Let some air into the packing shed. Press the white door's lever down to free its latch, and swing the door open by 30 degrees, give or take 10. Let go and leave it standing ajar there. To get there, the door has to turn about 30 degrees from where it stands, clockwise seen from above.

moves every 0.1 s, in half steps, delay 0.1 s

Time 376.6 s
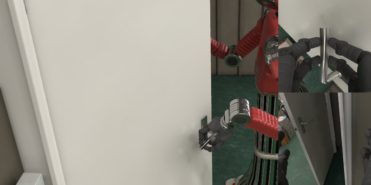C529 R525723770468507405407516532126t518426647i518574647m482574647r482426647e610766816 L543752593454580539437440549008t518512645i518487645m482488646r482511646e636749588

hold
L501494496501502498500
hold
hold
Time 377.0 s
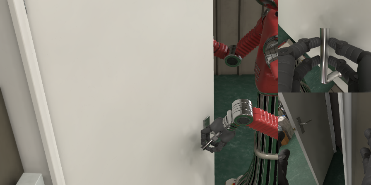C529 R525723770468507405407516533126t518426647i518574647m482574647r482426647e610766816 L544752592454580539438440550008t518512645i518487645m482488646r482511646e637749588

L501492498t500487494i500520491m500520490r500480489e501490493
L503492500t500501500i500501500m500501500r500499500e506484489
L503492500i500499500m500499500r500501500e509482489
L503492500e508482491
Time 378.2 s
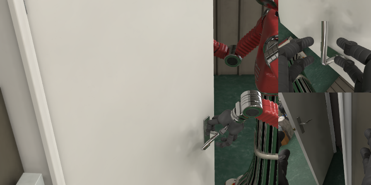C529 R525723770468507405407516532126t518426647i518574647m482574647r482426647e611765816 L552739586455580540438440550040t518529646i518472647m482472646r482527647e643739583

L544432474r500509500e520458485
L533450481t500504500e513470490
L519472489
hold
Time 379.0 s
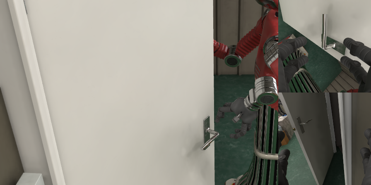C529 R525723770468507405407516533126t518426647i518574647m482574647r482426647e610766816 L561725581455580540438440550060t518538646i518463647m482463646r482538647e647730579

hold
hold
hold
hold
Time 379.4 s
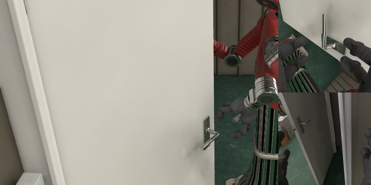C529 R525723770468507405407516533126t518426647i518574647m482574647r482426647e610766816 L561725581455580540438440550060t518538646i518463647m482463646r482538647e647730579

hold
hold
hold
hold
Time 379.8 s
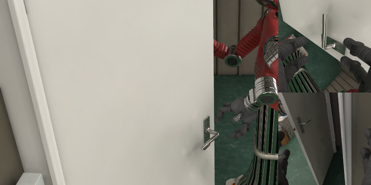C529 R525723770468507405407516533126t518426647i518574647m482574647r482426647e610766816 L561725581455580540438440550060t518538646i518463647m482463646r482538647e647730579

done
